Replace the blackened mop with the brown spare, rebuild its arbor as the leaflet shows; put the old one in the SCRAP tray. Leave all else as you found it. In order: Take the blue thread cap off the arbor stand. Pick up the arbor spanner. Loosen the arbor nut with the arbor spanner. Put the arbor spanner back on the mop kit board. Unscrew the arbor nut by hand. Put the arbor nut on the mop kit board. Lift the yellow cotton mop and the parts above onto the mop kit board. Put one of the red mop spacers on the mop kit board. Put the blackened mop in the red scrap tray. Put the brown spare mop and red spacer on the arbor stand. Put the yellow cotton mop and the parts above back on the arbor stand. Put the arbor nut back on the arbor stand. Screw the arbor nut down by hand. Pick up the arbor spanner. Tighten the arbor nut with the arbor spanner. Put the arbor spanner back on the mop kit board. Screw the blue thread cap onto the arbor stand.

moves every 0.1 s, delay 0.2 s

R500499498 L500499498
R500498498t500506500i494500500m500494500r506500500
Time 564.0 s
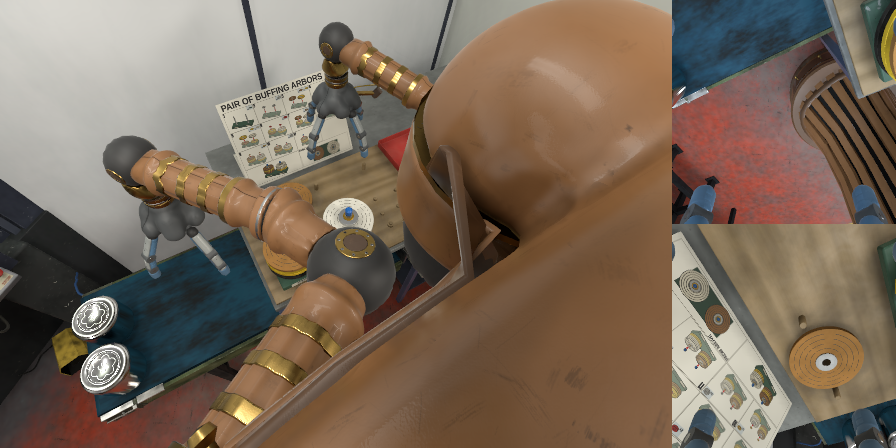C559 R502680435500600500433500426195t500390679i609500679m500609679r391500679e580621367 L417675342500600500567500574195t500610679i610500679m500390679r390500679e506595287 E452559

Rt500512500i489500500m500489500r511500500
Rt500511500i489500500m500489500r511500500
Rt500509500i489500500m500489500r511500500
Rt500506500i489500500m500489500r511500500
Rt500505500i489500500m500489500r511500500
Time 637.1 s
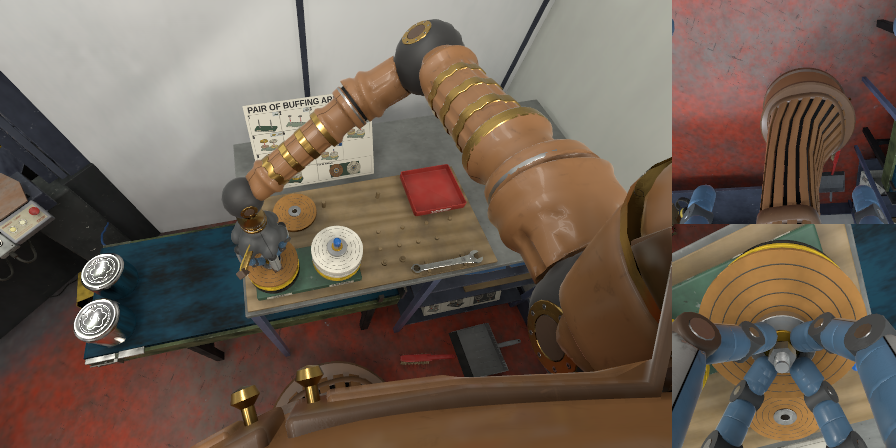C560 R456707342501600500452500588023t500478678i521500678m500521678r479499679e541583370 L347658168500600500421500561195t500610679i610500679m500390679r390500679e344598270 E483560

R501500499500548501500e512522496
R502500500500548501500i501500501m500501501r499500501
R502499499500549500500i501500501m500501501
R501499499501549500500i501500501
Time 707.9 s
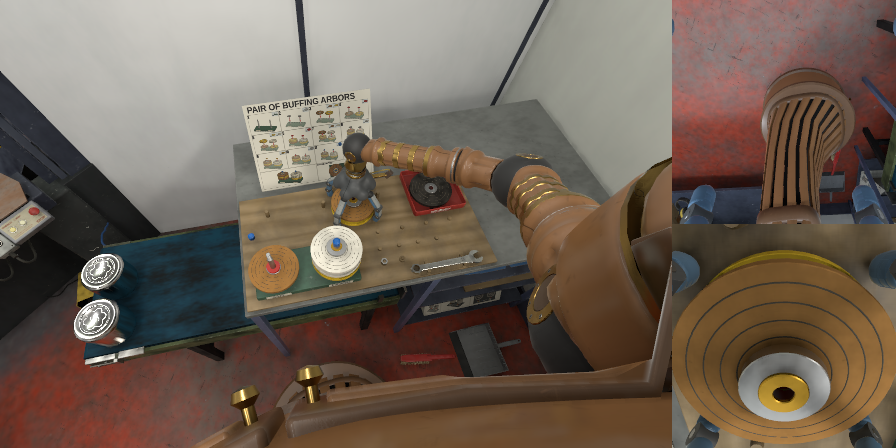C560 R516740405500600500445500416161t500410680i591500679m500591679r409500679e592629345 L347658168500600500421500561195t500610679i610500679m500390679r390500679e344598270 E483560

R501501499t500498500i494500500m500496500r504500500
Rt500507501i481500500m500483500r517500500
Rt500518500i467500498m500470498r530500498
R501495500t500521500i464500497m500467497r534500497
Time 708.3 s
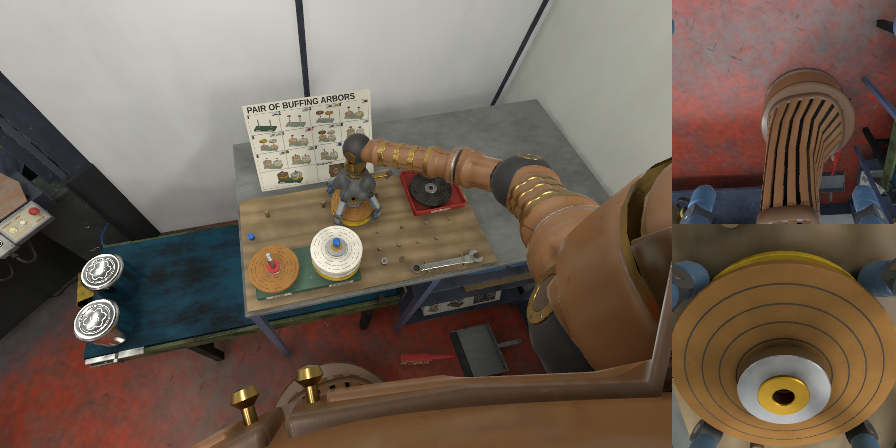C560 R516740405500600500445500417146t500416679i583500679m500582679r418500679e592629345 L347658168500600500421500561195t500610679i610500679m500390679r390500679e344598270 E483560

R501486500
R502471500
R501459499t500520499
R499449496
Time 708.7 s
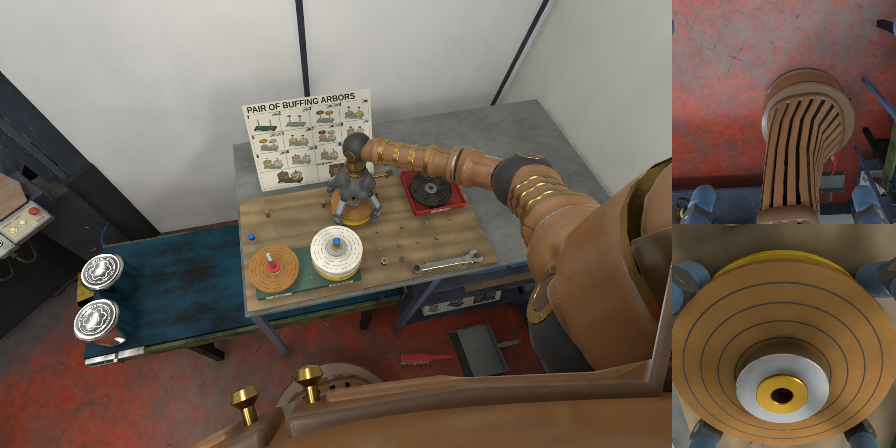C561 R516738404500600500445500417143t500417680i581499679m500579679r419499679e593628345 L347658168500600500421500561195t500610679i610500679m500390679r390500679e344598270 E483560

R496446493
R492447491
R488450487e503486507
R481457480
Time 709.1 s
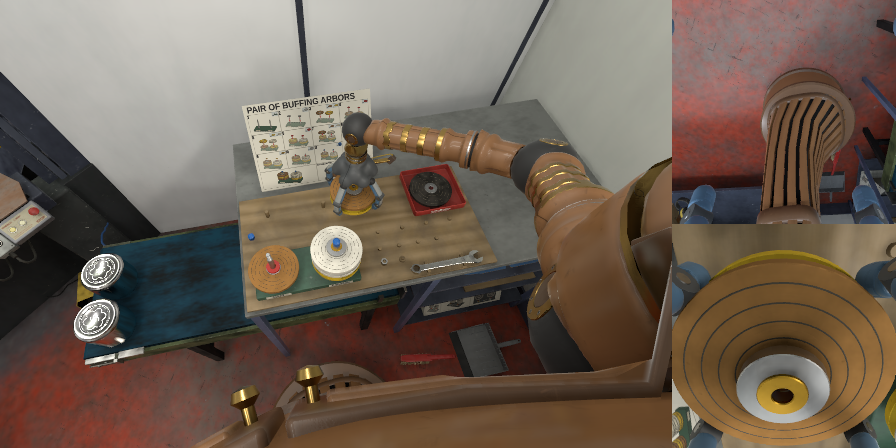C561 R515718403500600501445501417143t500417679i581499679m500579679r419499679e600620347 L347658167500600500421500561195t500610679i610500679m500390679r390500679e343598269 E483560

R474464473
R469472467
R467477464
R466484462
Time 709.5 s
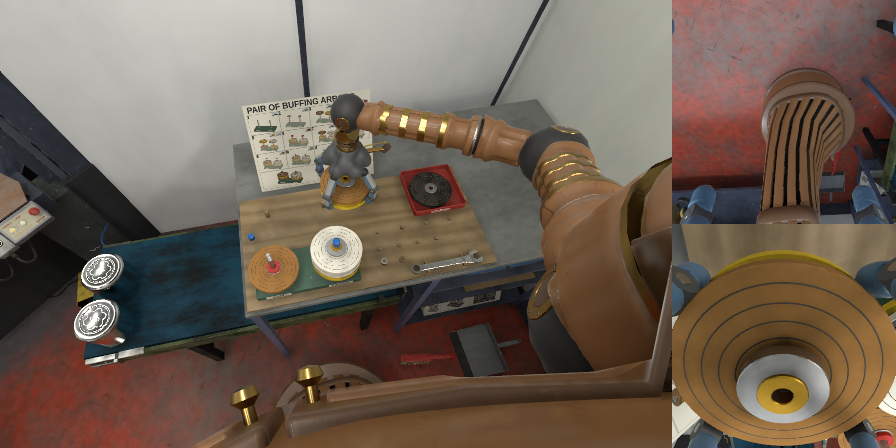C561 R505698393500600501445501417143t500417679i581499679m500579679r419499679e599615350 L347658167500600500421500561195t500610679i610500679m500390679r390500679e343599269 E483560

R465489462
R465492462
R465492462
R465493462
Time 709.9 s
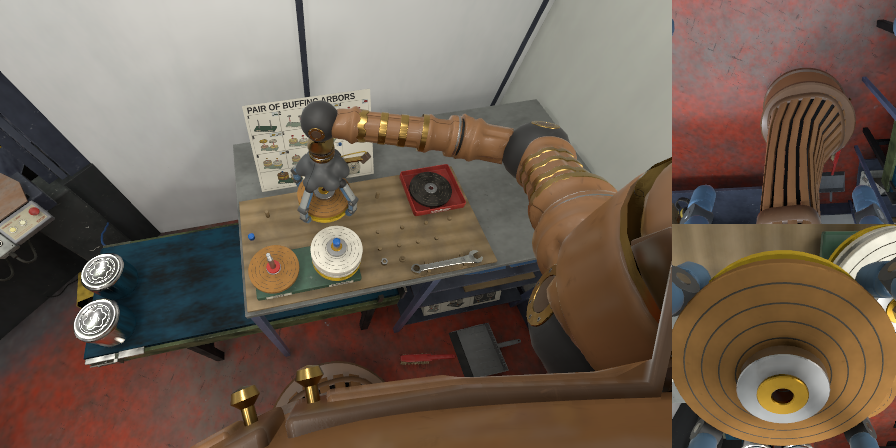C561 R491693379500600501445501417143t500417679i581499679m500579679r419500679e593616353 L347658168500600500421500561195t500610679i610500679m500390679r390500679e344599270 E483560

R465493461
R465493461i465499497m501469497r533500497
R465493462
R467494464
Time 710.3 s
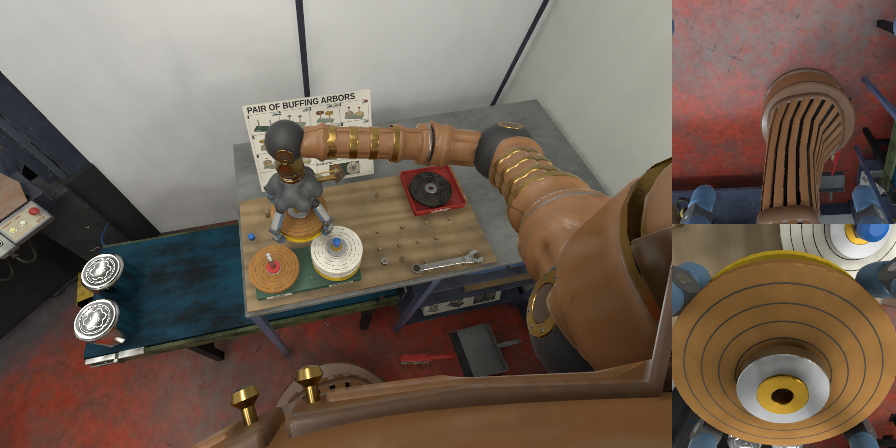C561 R475691362500600501445501417143t500417679i581499679m500579679r419500679e579619355 L347658168500600500421500561195t500610679i610500679m500390679r390500679e344599270 E483560

R470497467
R478507475
R486516483
R494518491
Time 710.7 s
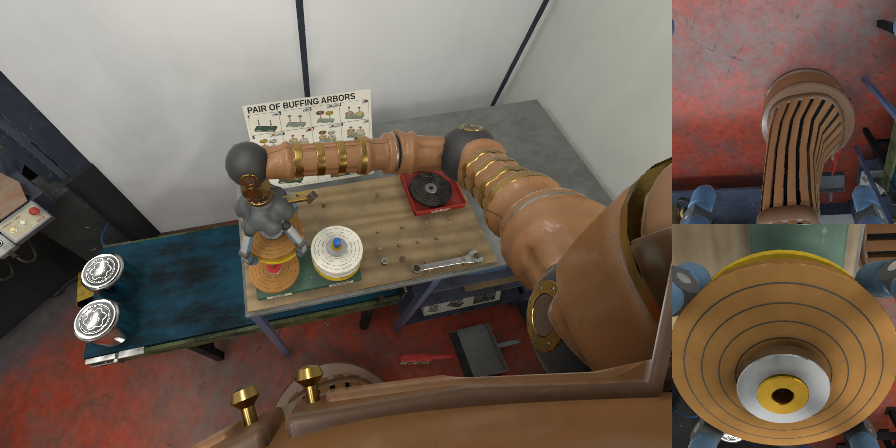C560 R460689347500600500445501417143t500417679i582499679m500579679r419500679e564622356 L347658168500600500421500561195t500610679i610500679m500390679r390500679e344599270 E483560

R499514496
R502508499
R502502499r533498497
hold
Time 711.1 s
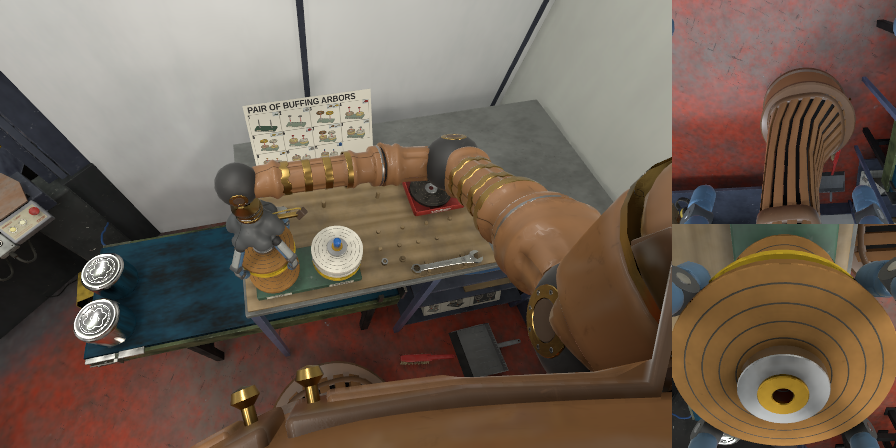C560 R456697342500600500445500417143t500417679i582499679m500579679r419500679e559626354 L347658168500600500421500561195t500610679i610500679m500390679r390500679e344598270 E483560

hold
R500503498
R500508498
R501511499
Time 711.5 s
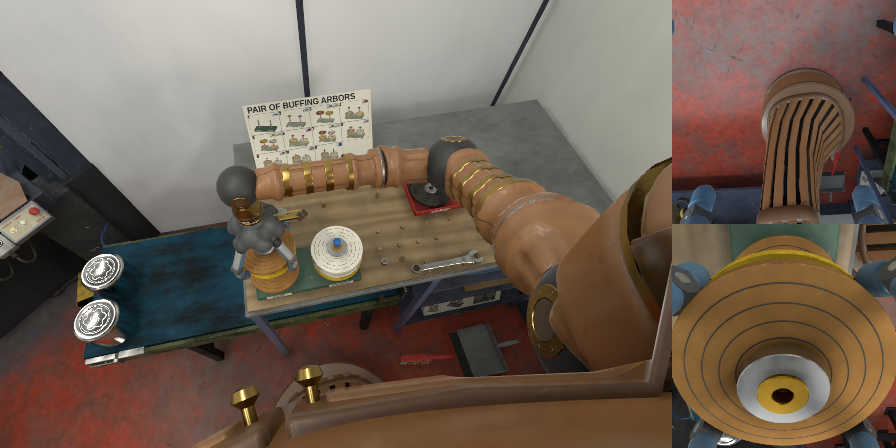C560 R456698342500600500445500417143t500417679i582499679m500579679r419499679e559626354 L347658168500600500421500561195t500610679i610500679m500390679r390500679e344598270 E483560

R502513499
R502514499
R501513499
R501511500
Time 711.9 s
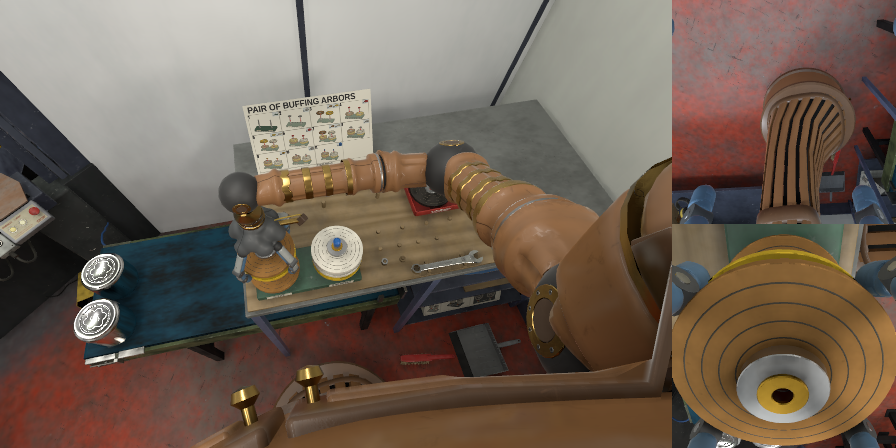C560 R455704342500600500445500416143t500417679i582499679m500579679r419499679e559628352 L347658168500600500421500561195t500610679i610500679m500390679r390500679e344598270 E483560

R502507499
R501503499
R501500499
hold
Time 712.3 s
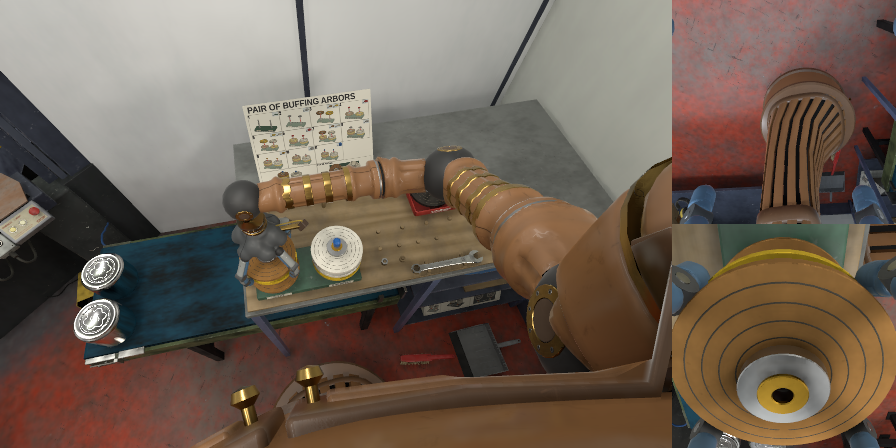C560 R455710342500600500445500416143t500417679i582498679m500579679r420499679e559630351 L347658168500600500421500561195t500610679i610500679m500390679r390500679e344598270 E483560

hold
R501505499
R501512499
R502517499
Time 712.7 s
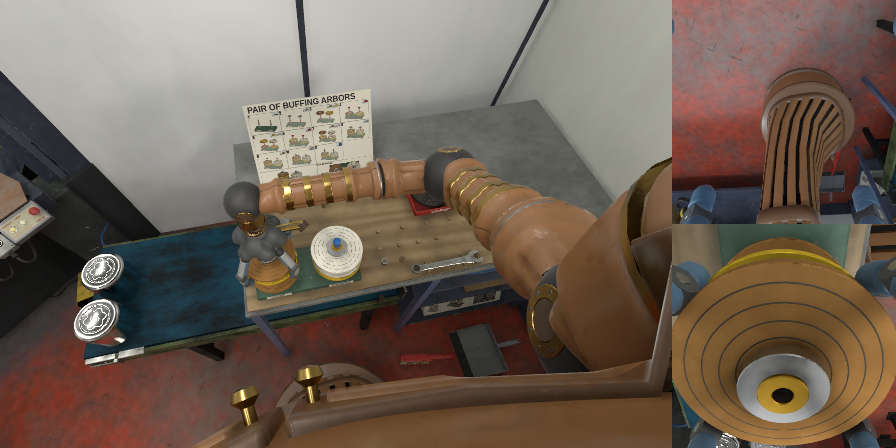C560 R455711342500600500445500416143t500417679i582498679m501579679r420499679e559631351 L347658168500600500421500561195t500610679i610500679m500390679r390500679e344599270 E483560

R502518499
R501514499
R501507499
R501503499
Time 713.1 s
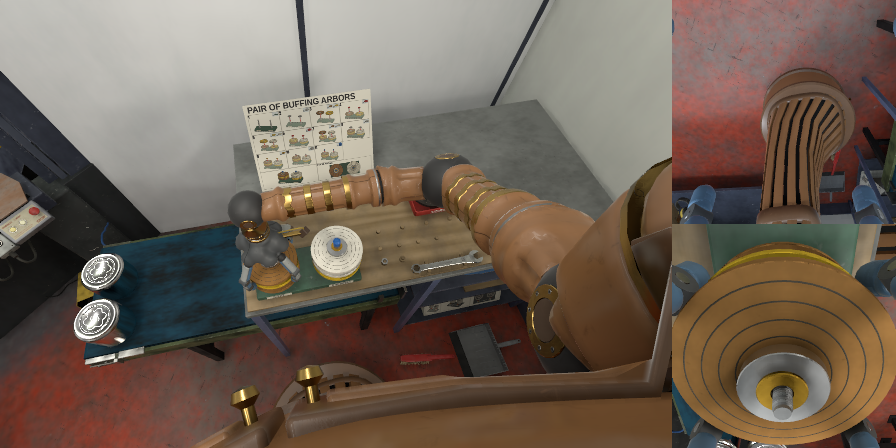C560 R455720342500600500445500416143t500417679i582498679m501579679r420499679e558634349 L347658168500600500421500561195t500610679i610500679m500390679r390500679e344598270 E483560

hold
hold
R502498499
Ri465499497m500470497r532498497
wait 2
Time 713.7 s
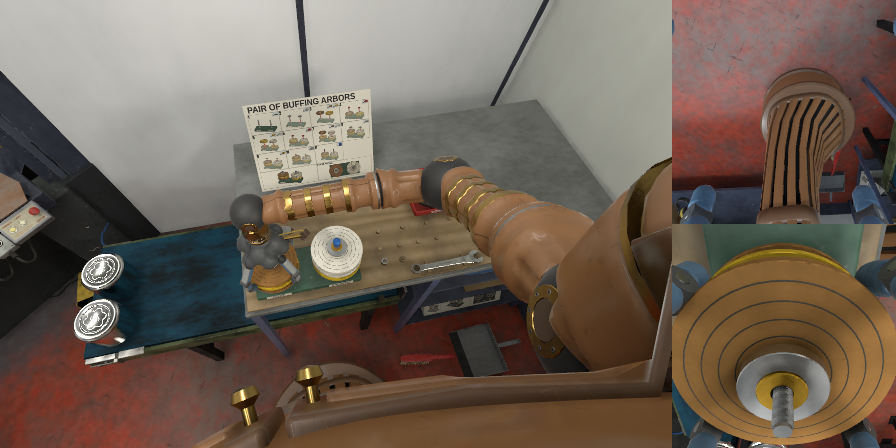C560 R455721342500600500445500416143t500417679i582498679m501579679r420499679e559634348 L347658168500600500421500561195t500610679i610500679m500390679r390500679e344599270 E483560

hold
R501499500t500514501i473499499m500477499r525498499
Rt500505500i491500500m500492500r508499500
R501498499t500499500i501500500m500501500r499500500
R501496499t500499500i501500500r499500500
R501491499t500499500i502500500m500502500r499500500
R502484500t500498500i502500500m500502500r498500500
R502474500t500495500i505501500m500507500r495501500
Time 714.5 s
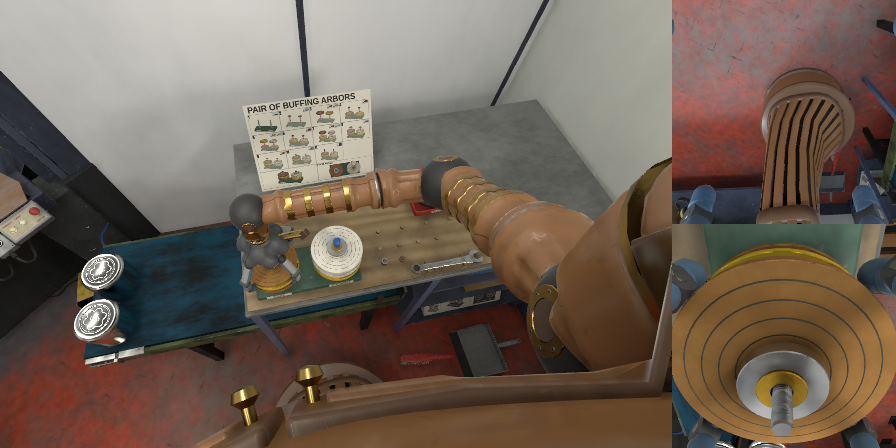C560 R455720342500600500445500416147t500414679i584498679m500581679r417498679e558634348 L347658168500600500421500561195t500610679i610500679m500390679r390500679e344599270 E483560

R501468499t500492500i509501500m500511500r490501500
R501473499i507501500m500510500
R501484499t500497499m500506499
R501491499t500500499i501501499
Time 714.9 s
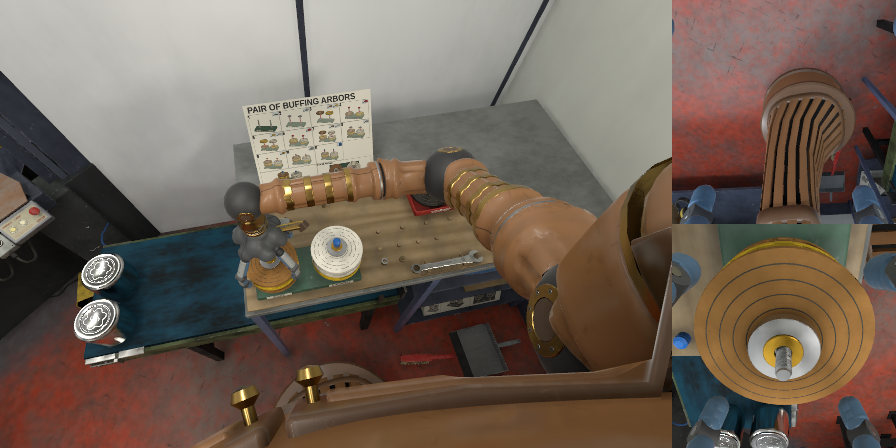C560 R455709342500600501445500417161t500408679i590499679m500589680r411499679e559631351 L347658168500600500421500561195t500610679i610500679m500390679r390500679e344599270 E483560

Ri501501500
R502498500
hold
hold
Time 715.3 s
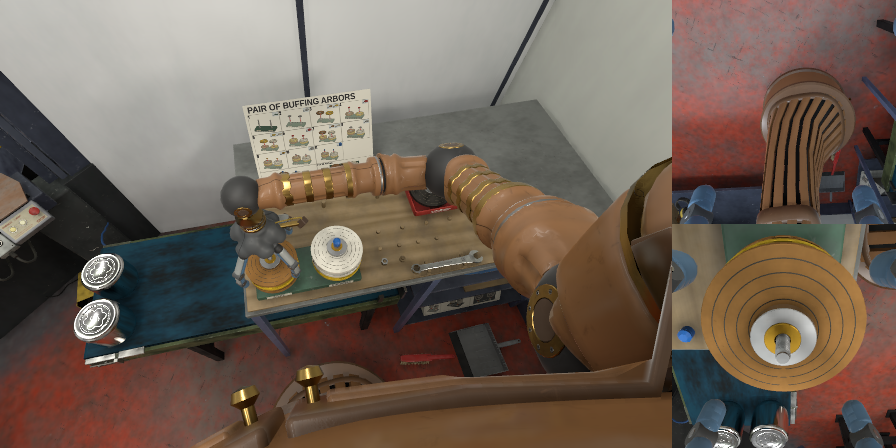C560 R455706342500600500445500416165t500407679i593500679m500592679r408499679e559629352 L347658168500600500421500561195t500610679i610500679m500390679r390500679e344599270 E483560

hold
R501492499t500506500i495500499m500494500r504501499
R501482499t500512500i489500499m500488500r510501499e498497502
R501470499t500512500i488500500m500487500r511500500
R503463499t500508500i487500500m500487500r512500500
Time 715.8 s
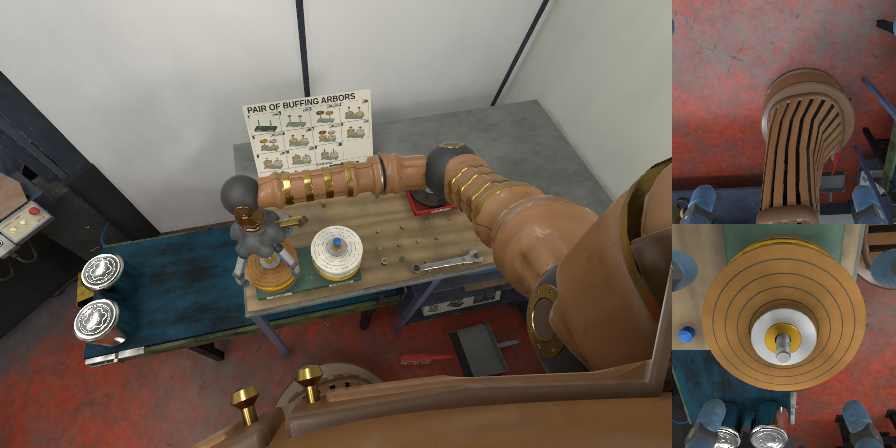C560 R455704342500600500445500417164t500408679i592500679m500591679r408500679e559628353 L347658168500600500421500561195t500610679i610500679m500390679r390500679e344598270 E483560

R511466500t500504500i487500500m500487500r513500500
R520475502t500503500i488500500m500488500r512500500
R532486504t500505500i487500500m500488500r512500500
R542495505t500508500i488500500m500488500r512500500
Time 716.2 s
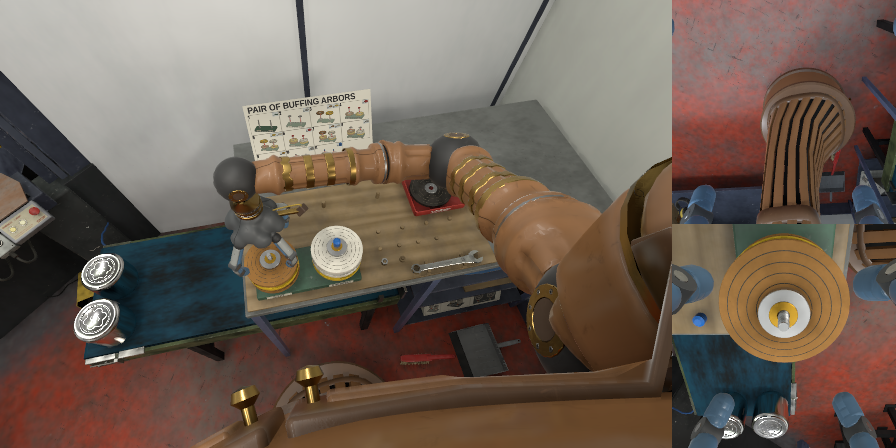C560 R457690342500600501445500416136t500420679i577500679m500576679r423500679e561624355 L347658168500600500421500561195t500610679i610500679m500390679r390500679e344599270 E483560

R547500505t500509500i488500500m500488500r512500500
R548502505t500511500i488500500m500488500r512500500
R547502505t500512500i488500500m500488500r512500500
R546503505t500512500i488500500m500488500r512500500
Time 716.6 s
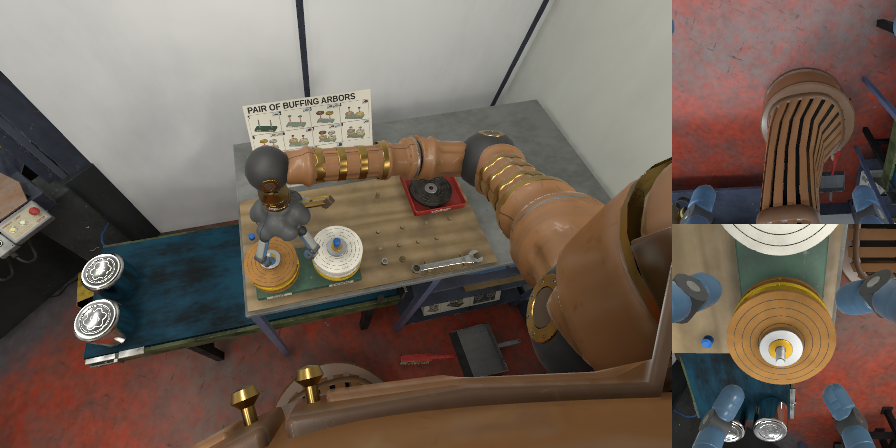C560 R473687344499600501445500416114t500428679i563500679m500561679r437500679e578623354 L347658168500600500421500561195t500610679i610500679m500390679r390500679e344599270 E483560

R545503505t500512500i488500500m500488500r512500500
R546503505t500511500i489500500m500488500r512500500
R547503505t500512500i488500500m500488500r512500500
R547503505t500511500i488500500m500488500r512500500
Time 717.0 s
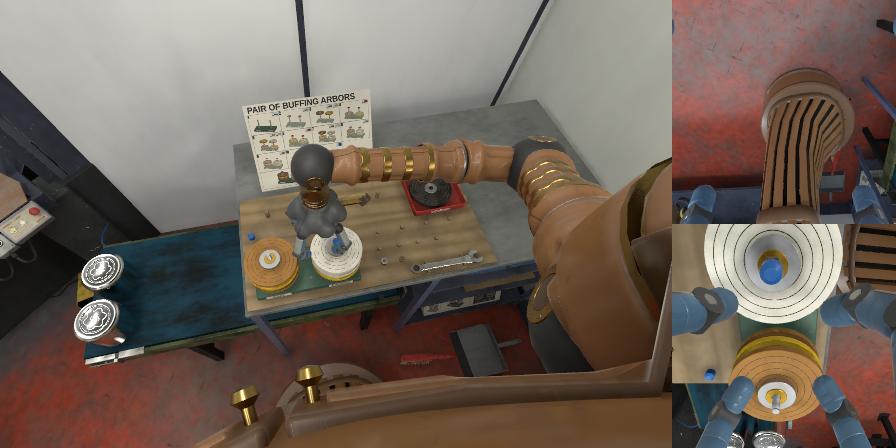C560 R495688347499600501445500416082t500445679i547500679m500546679r452500679e603620346 L347658168500600500421500561195t500610679i610500679m500390679r390500679e344599270 E483560

R547502505t500511500i488500500m500488500r512500500
R546502505t500511500i488500500m500490500r512500500
R546503505t500511500i495500500m500494500r506500500e537489475
R545503505t500511500i495500500m500496500r505500500
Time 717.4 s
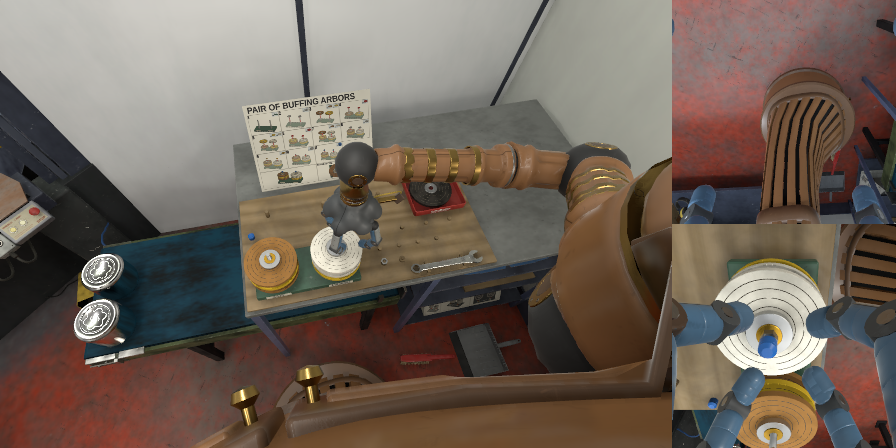C560 R513690349499600501445500416057t500457679i535500679m500534679r465500679e617616339 L347658168500600500421500561195t500610679i610500679m500390679r390500679e344599270 E483560

R542504505t500501499i496500498m500495498r505500498
R537507504t500507497i485500494m500486494r516500494
R526513502t500504500i499500500m499500500r501500500
R514520501t500502501
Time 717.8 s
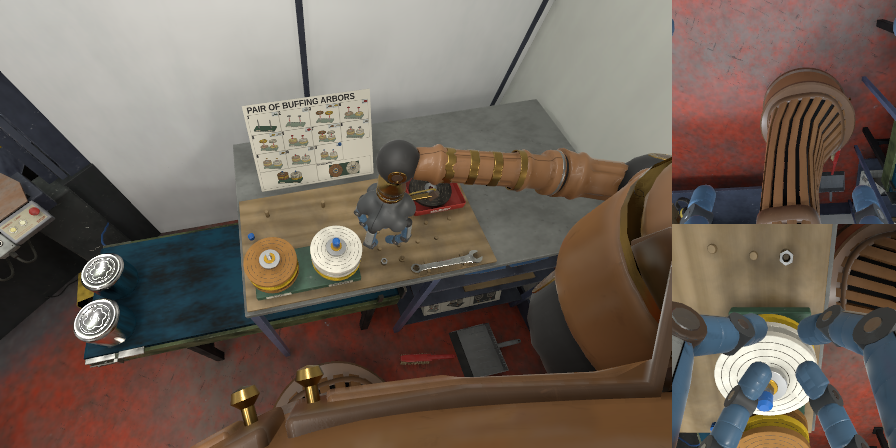C560 R532691352500600500445500416038t500469679i528500679m500527679r472500679e633610327 L347658168500600500421500561195t500610679i610500679m500390679r390500679e343599270 E483560

R506530500t500501502m500507503
R503540500t500502499i496500498m500496498r504500498
R501544499t500509496i486500493m500486493r514500493
R501544499t500501501i501500501m500502501r498500501
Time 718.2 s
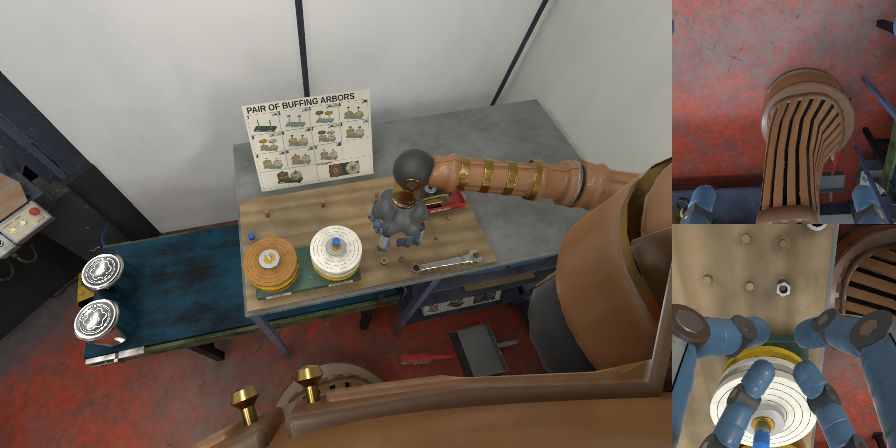C560 R539701353500600500445500416034t500471679i525500678m500525678r475500678e637611322 L347658168500600500421500561195t500610679i610500679m500390679r390500679e343599271 E483560

R501544499t500499502i506500503m500506503r494500503
R501541498
R501531499
R501519499
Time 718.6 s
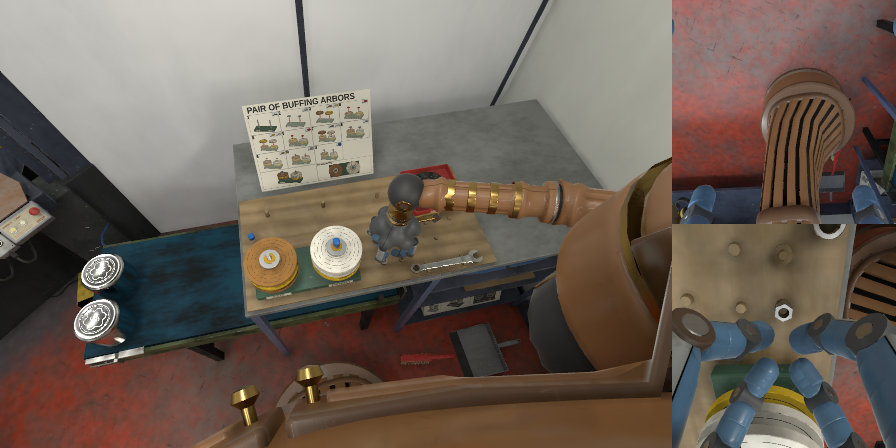C560 R540721353500600500445500416028t500475678i522500677m500523677r477500677e634619320 L347658168500600500421500561195t500610679i610500679m500390679r390500679e343599270 E483560

R501509499r499500500
R501504499
hold
hold
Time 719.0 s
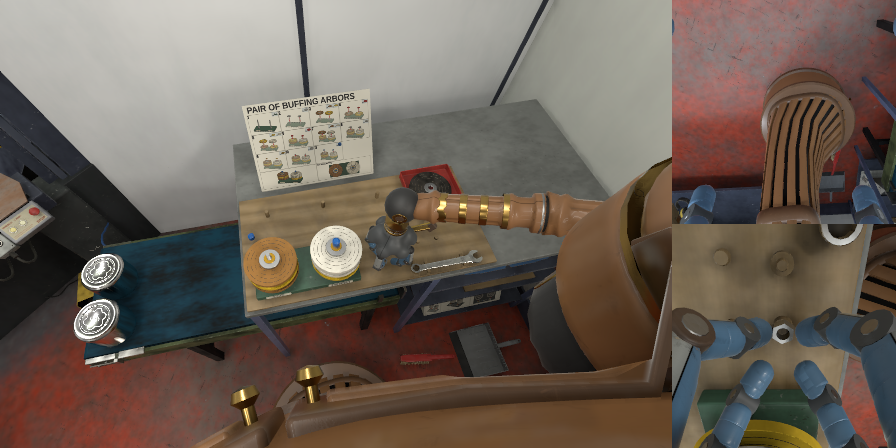C560 R540731352500600500445500416033t500474679i526500679m500526679r474500679e631623319 L347658168500600500421500561195t500610679i610500679m500390679r390500679e344599270 E483560

hold
R500507499
R500515499
R500516500
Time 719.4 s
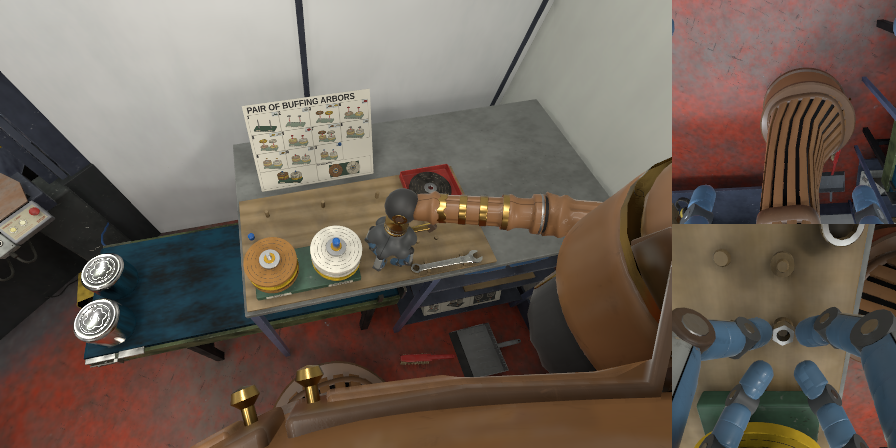C560 R540731353500600500445500416033t500474679i526500679m500526679r473500679e631623319 L347658168500600500421500561195t500610679i610500679m500390679r390500679e343599270 E483560

R501513500
R501509499
R501504499
R501501499
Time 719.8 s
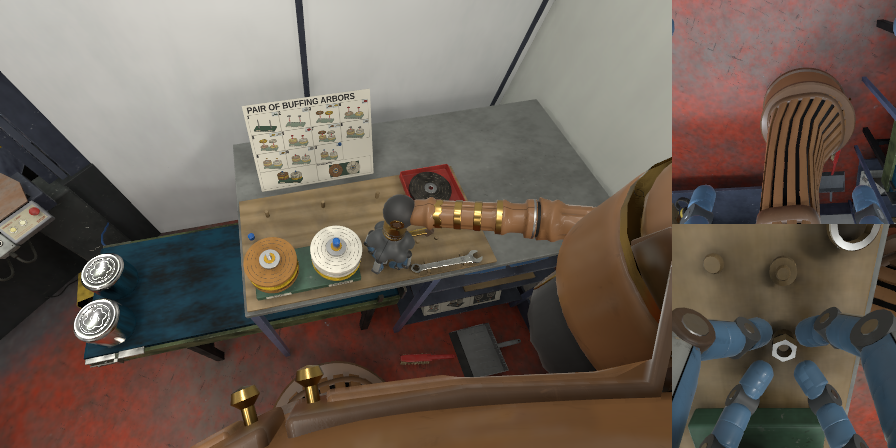C560 R540738353500600500445500417033t500474679i526500679m500526679r473500679e629626318 L347658168500600500421500561195t500610679i610500679m500390679r390500679e344599270 E483560

hold
hold
R501500499t500504500i497500500m500497500r503500500
R501501499t500506500i495500500m500495500r505500500
Rm500495500r505500500
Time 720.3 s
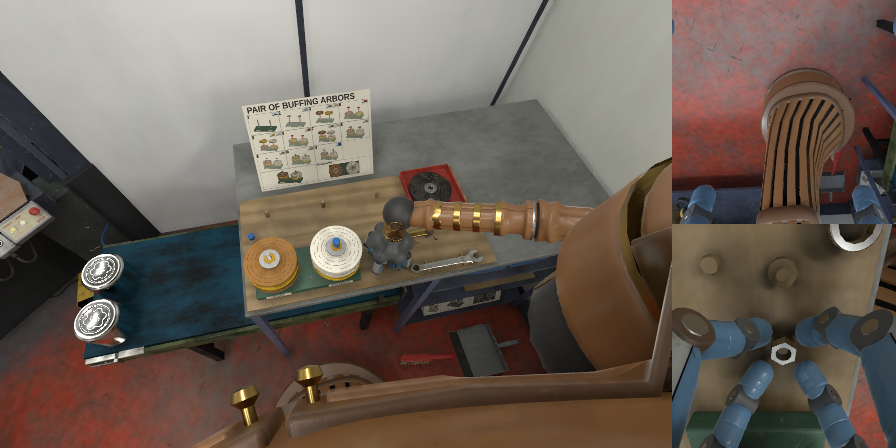C560 R540739353500600500445500416033t500474679i526500679m500526679r473500679e629627318 L347658168500600500421500561195t500610679i610500679m500390679r390500679e344599270 E483560

R501501500t500506500i495500500m500494500r506500500
Ri495500500m500494500r506500500
R501501499t500502499i497500499m500497499r503500499
Rt500505497i493500496m500494496r506500496
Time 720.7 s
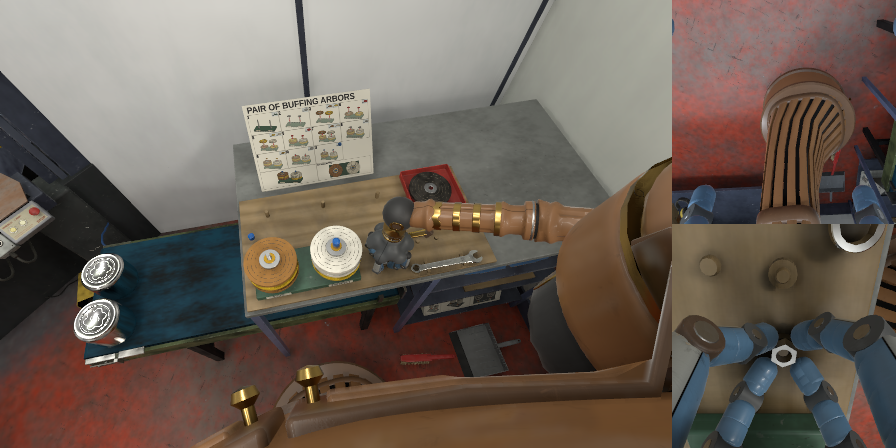C560 R540740353500600500445500417020t500481679i521500679m500520679r479500679e629627318 L347658168500600500421500561195t500610679i610500679m500390679r390500679e344599270 E483560

Rt500508495i490500494m500490493r510500494
R500493499i490500494m500489494r510500494
R500484499t500509495i489501494m501489494r511500494
R501471499
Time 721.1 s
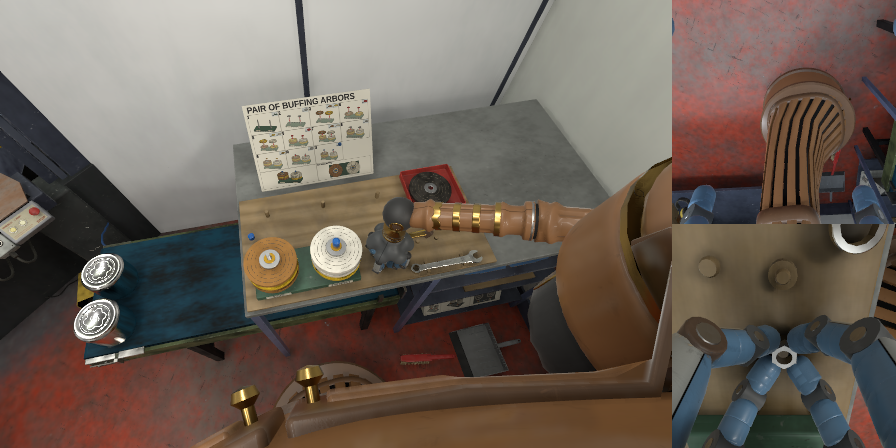C560 R540740353500600500445500416016t500482678i518499678m499518677r482500678e629627318 L347658168500600500421500561195t500610679i610500679m500390679r390500679e343599270 E483560

R501459499m501489494
R501450500r511499494e511482504
R501447500
R501446500
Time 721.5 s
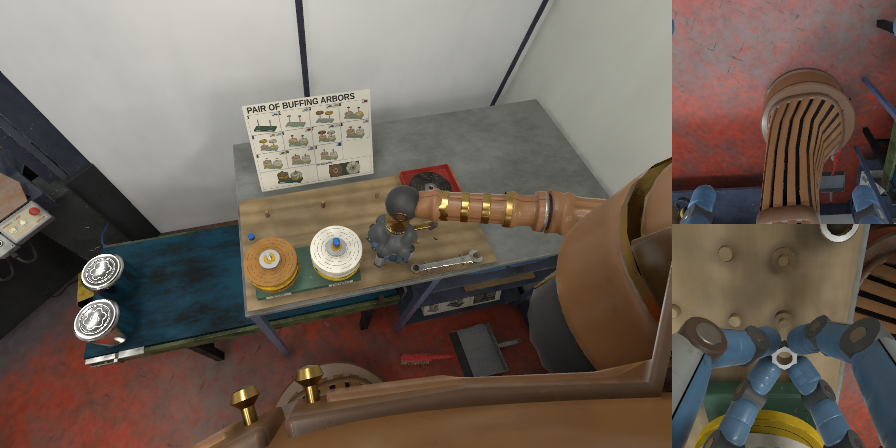C560 R540725352500600501445501416015t500483678i518499677m500518677r483500677e632622319 L347658168500600500421500561195t500610679i610500679m500390679r390500679e344599270 E483560

R500448499499498500500
R494458499499489500500
R489471498499480500500
R484484498500474500500
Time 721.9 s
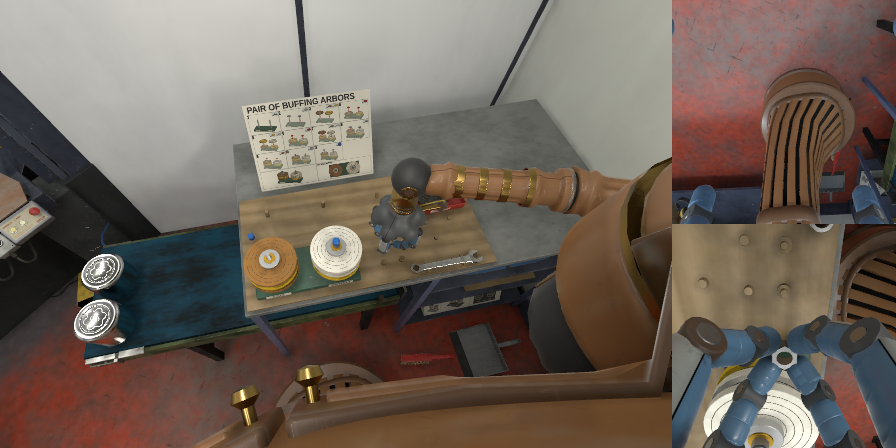C560 R539702353500600501448500415015t500483678i518499677m500518677r483500677e637612321 L347658168500600500421500561195t500610679i610500679m500390679r390500679e343599271 E483560

R481492497500469500500
R478495496499463500500
R476496496500458500500
R475496496500457500500
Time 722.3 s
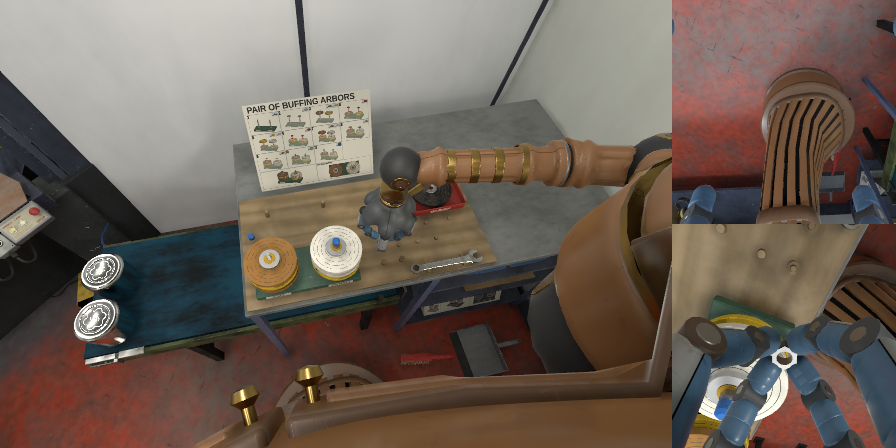C560 R531696352500600500489500401015t500483678i518499677m500518677r483500677e633603333 L347658168500600500421500561195t500610679i610500679m500390679r390500679e343599270 E483560

R475495496500457500500r510498494
R475495496500456501500e470481528
R474496496499456501500
R475496496499457501500
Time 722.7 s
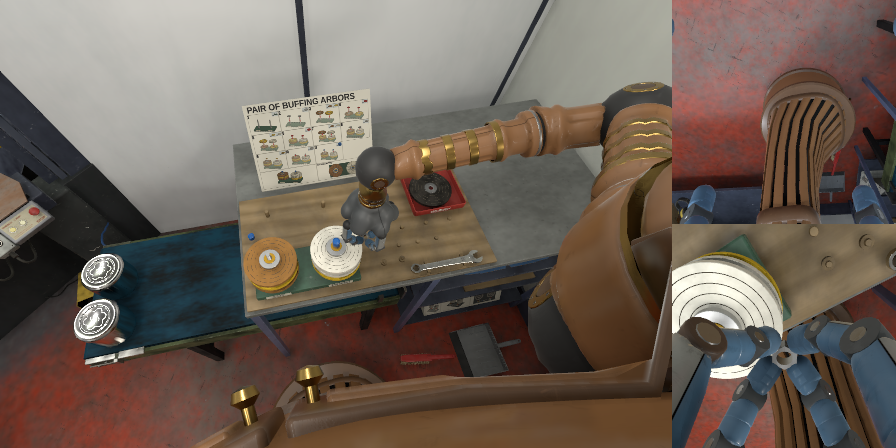C560 R520694350501600500553500415015t500483678i518499677m500518677r483500677e620593348 L347658168500600500421500561195t500610679i610500679m500390679r390500679e344599270 E483560

R475496495500457501500
R475496496500456501500
R475496496500456500500
R475495496500457500500
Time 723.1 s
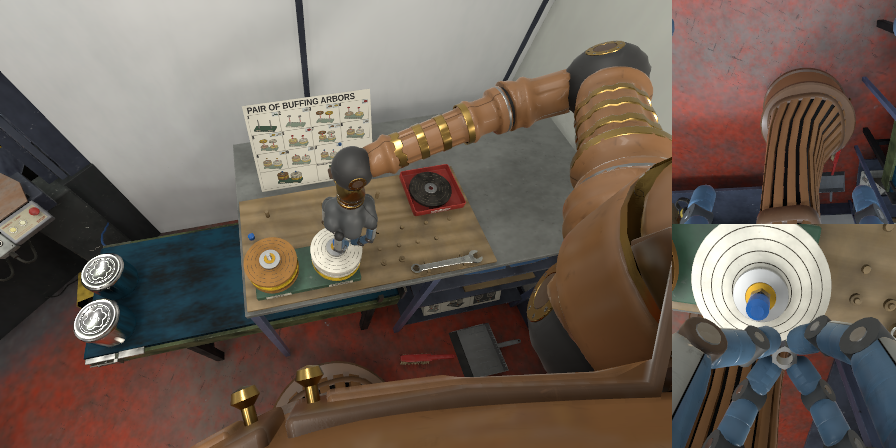C560 R508693348500600500594500467015t500483678i518499677m500518677r483500677e606584360 L347658168500600500421500561195t500610679i610500679m500390679r390500679e344599270 E483560

R475495496500457501500
R476496496500456501500
R476496496499456500500
R475496496499457500500
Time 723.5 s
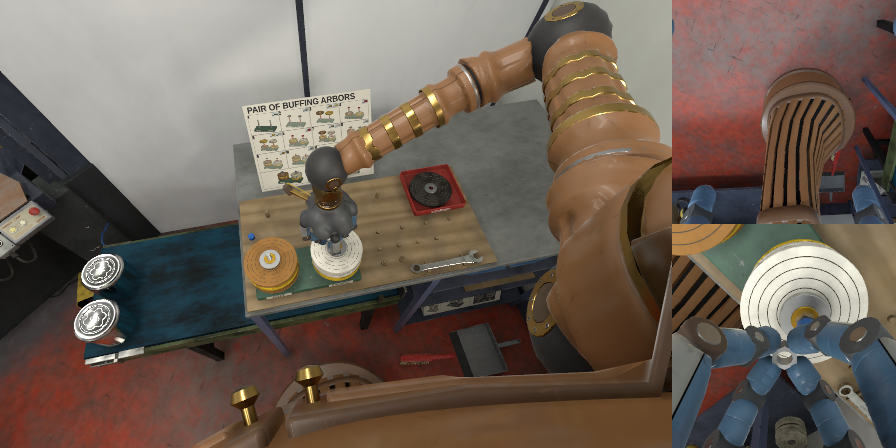C560 R496691347500600500594500534015t500483678i518499677m500518677r483500677e589575368 L347658168500600500421500561195t500610679i610500679m500390679r390500679e344599270 E483560

R475496496500457501500
R475496495500456501500
R475495496500456501500e468488504
R475495496500456500500t500509495i489502494r510497495e468492503
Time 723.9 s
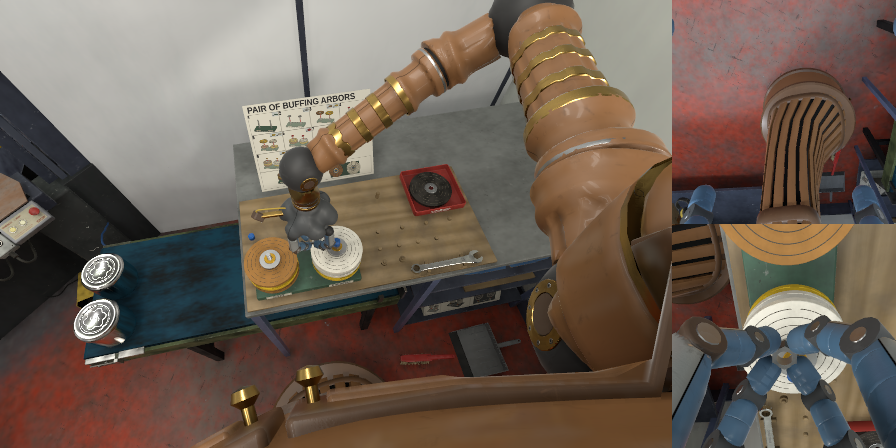C560 R485690345501600500552500585015t500483678i518500677m500518677r483500677e572567372 L347658168500600500421500561195t500610679i610500679m500390679r390500679e344599270 E483560

R475495496500457500500e466490501
R475496496500457501500
R475496496499456501500
R475495497500456500500
